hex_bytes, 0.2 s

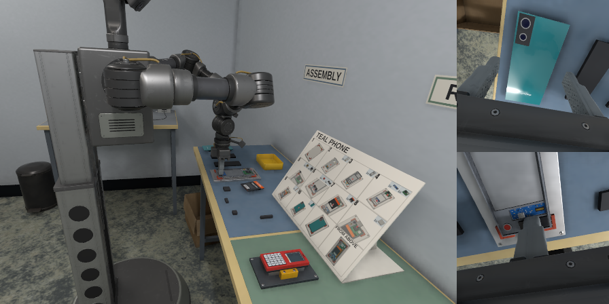R -6 470 993, 0 100 0, 23 0 -97, 0. L -16 436 1357, 0 100 -1, 26 -1 -97, 88. Base. Camera 500, 2 35 93, 100 -6 0

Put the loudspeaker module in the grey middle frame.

8018007E3800800800FFF800800800800800800327800800800
